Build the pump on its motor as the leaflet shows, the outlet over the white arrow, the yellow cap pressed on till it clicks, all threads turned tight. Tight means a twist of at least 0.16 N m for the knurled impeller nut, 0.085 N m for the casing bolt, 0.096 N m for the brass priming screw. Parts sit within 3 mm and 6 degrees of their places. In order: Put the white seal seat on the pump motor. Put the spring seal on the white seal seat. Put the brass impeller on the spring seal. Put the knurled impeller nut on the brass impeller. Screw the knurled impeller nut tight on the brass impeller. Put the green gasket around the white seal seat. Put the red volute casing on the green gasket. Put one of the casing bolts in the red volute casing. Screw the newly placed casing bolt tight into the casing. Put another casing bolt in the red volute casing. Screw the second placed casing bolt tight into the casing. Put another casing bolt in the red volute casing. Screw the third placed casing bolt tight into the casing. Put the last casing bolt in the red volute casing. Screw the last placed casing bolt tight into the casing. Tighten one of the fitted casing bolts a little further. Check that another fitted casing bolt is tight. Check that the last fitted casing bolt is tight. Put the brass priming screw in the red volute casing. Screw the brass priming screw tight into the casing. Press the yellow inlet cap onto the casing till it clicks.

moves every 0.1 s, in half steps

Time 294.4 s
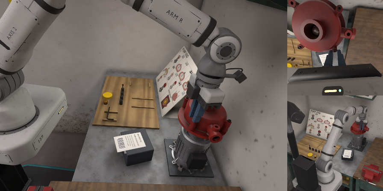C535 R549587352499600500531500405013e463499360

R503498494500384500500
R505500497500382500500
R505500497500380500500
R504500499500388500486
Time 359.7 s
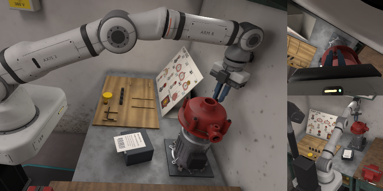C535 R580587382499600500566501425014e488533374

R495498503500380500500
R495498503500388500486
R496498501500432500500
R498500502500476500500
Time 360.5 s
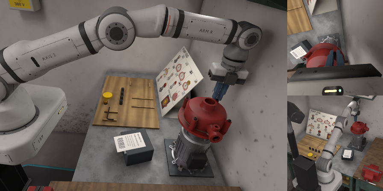C535 R579587383499600500600501491008e487531375

R504500499500550498500
R504500499500596498500
R505500497500616500500
R505500497500618500500
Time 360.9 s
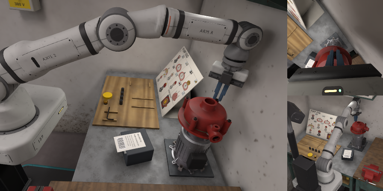C535 R580587383499600500578501437008e488532374

R503500494500618500500
R503500494500610500510
R500500498500570500506
R500500500500526500500
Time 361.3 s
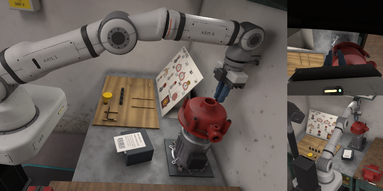C535 R580587382499600500515500401018e488534374

hold
hold
hold
R498500502500452500500
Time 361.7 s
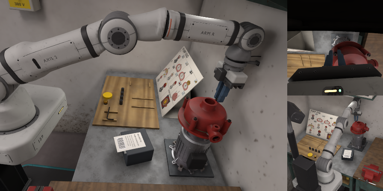C535 R580587382499600500518500402014e488534374

R497500504500406500500
R497500504500390500500
R495498503500388500500
R495498503500388500500
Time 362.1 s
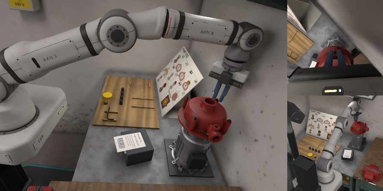C535 R580587383499600500584501446014e488532374

R495498503500396500486
R498500502500434500500
R498500500500476500500
hold
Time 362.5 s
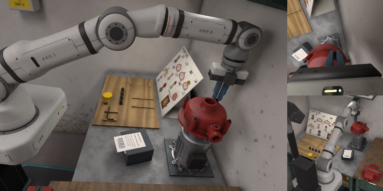C535 R579587383499600500599501484008e487531375

hold
hold
R500500498500508500500
R502500498500546500500
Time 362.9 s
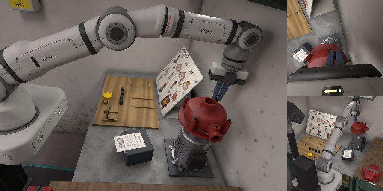C535 R579587383499600500597501477008e487531374

R505500497500588500500
R505500497500608500500
R503500494500612500500
R503500494500612500500
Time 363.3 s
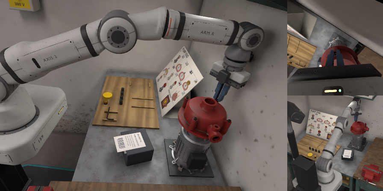C535 R580587382499600501551501414008e488533374

R501500494498604500510
R501500496498564500506
R500500500500522500500
R500500500
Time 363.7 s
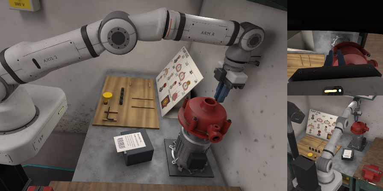C535 R580587382499600500514500401014e488534374

R498500500500500500500
hold
hold
hold
R500498502500460500500
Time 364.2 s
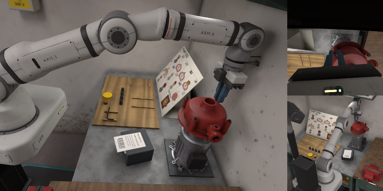C535 R580587382499600500514500401014e488533374

R497498504500418500500
R497500504500402500500
R497498504500402500500
R496498501500402500500
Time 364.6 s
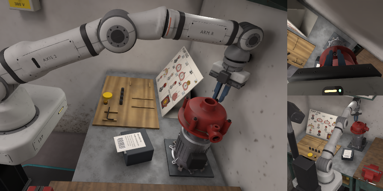C535 R580587382499600500573501431014e488533374

R496500501500408500486
R496500501500442500500
hold
hold
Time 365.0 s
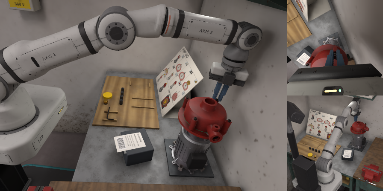C535 R579587383499600500595500469008e487531374

R500500500500508500500
R502500498500550500500
R502500498500596500500
R503500496500616500500
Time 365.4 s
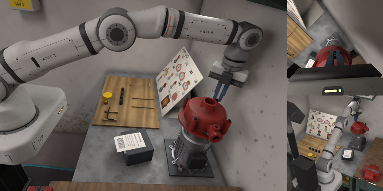C535 R579587382499600500578501437008e488532374

R503500496500610500510
R500500498500570500506
hold
hold
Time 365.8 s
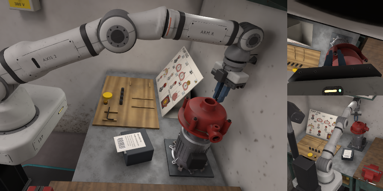C535 R580587382499600500535500406014e488533374

R500498500500492500500
R500498502500450500500
R498500502500406500500
R497500504500386500500
